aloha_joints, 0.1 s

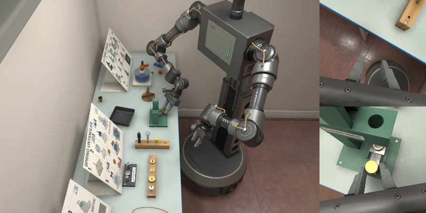R joints 35 31 -95 114 -15 -85 -67, 373 -132 47, 53 -3 -85, -6 -100 0, 30. L joints 57 39 -99 122 -63 -55 144, 389 204 94, 34 -9 -94, -27 -96 0, 36. Torso joints 856. Base. Camera 1102 978 1404, -37 -60 -71, -85 52 1
[0.993, 0.682, -1.720, 2.133, -1.101, -0.965, 2.519, 0.32, 0.618, 0.533, -1.659, 1.996, -0.267, -1.487, -1.172, 0.28, 0.856, 0.000, 0.000, 0.000]

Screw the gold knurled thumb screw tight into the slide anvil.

[0.994, 0.680, -1.720, 2.131, -1.102, -0.963, 2.519, 0.32, 0.585, 0.533, -1.568, 1.963, -0.285, -1.462, -1.231, 0.27, 0.856, 0.000, 0.000, 0.000]
